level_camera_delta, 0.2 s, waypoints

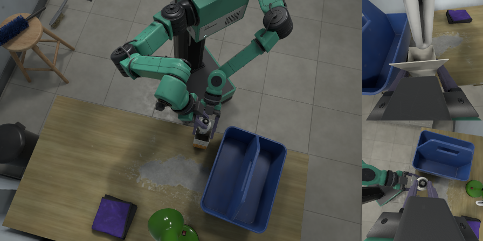R 77 817 245, 47 88 -9, -20 1 -98, 24. L 88 1011 252, -20 61 -76, -97 0 25, 61. Camera 1130, 0 96 29, 100 0 0

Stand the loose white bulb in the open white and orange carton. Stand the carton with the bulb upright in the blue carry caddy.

R506512500499505496497 L500500499501499500498
